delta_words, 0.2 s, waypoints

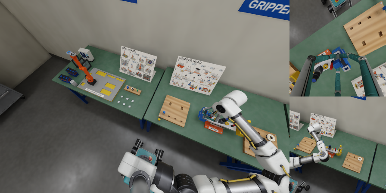R 467 787 252, 3 100 2, -8 -2 100, 13, tips 0 -13 199, 11 7 199, -11 7 200. Base. Camera 972, -1 88 47, 100 1 0

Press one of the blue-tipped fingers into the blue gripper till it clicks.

R left 1 down 4 tipaway 0 close 13t500506498i494497498m509492496 B500500500
